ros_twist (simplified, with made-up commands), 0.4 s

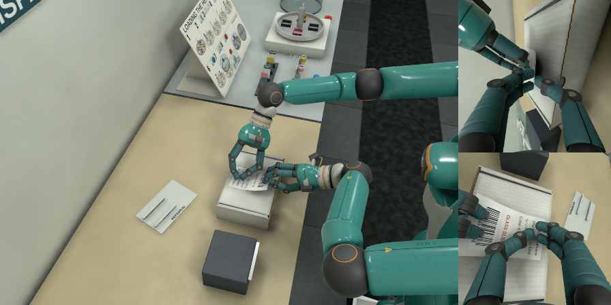R 616 0 85, 17 63 -76, 93 15 33, 1, tips 0 -9 145, 12 10 147, -12 9 146. L 532 3 93, 89 -4 -45, -45 2 -89, 0, tips 0 7 145, 12 -7 146, -12 -7 146. Base. Camera 458 647 925, 19 -64 -75, -96 -28 0

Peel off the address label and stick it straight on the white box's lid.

right_twist: {linear: {x: 0.000, y: 0.000, z: 0.000}, angular: {x: 0.00, y: 0.00, z: 0.00}}
right_gripper: {position: 0.008}
right_thumb: {thumb_x: 0.000, thumb_y: -0.006, thumb_z: 0.004}
right_index: {index_x: 0.000, index_y: 0.000, index_z: 0.000}
right_middle: {middle_x: 0.000, middle_y: 0.000, middle_z: 0.000}
left_twist: {linear: {x: 0.002, y: 0.000, z: 0.002}, angular: {x: 0.00, y: 0.00, z: 0.00}}
left_gripper: {position: 0.000}
left_thumb: {thumb_x: 0.000, thumb_y: 0.000, thumb_z: 0.000}
left_index: {index_x: 0.000, index_y: 0.000, index_z: 0.000}
left_middle: {middle_x: 0.000, middle_y: 0.000, middle_z: 0.000}
cmd_vel: {linear: {x: 0.000, y: 0.000}, angular: {z: 0.000}}
